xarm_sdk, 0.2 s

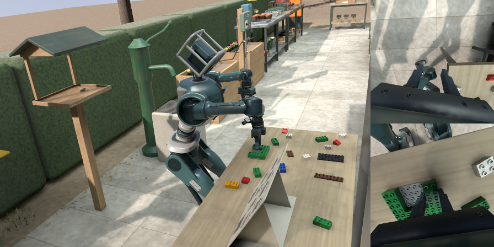R 346 9 28, 1 0 -100, 14 99 1, 31. L 232 426 133, -1 0 -100, 91 -42 -1, 45. Base. Camera 538 -1749 917, -31 87 -38, 95 29 -10
right.set_servo_cartesian([345.6, 9.3, 27.7, 179.7, 0.5, 171.7])
right.set_gripper_position(237)
left.set_servo_cartesian([231.6, 425.7, 133.2, -179.6, 0.4, 65.4])
left.set_gripper_position(346)
base.move(0.0, 0.0, 0.0)

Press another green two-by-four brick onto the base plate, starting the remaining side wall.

right.set_servo_cartesian([345.3, 8.4, 16.4, 179.8, 0.2, 171.7])
right.set_gripper_position(1)
left.set_servo_cartesian([232.3, 425.8, 132.7, -179.5, 0.5, 65.4])
base.move(0.0, 0.2, 0.0)
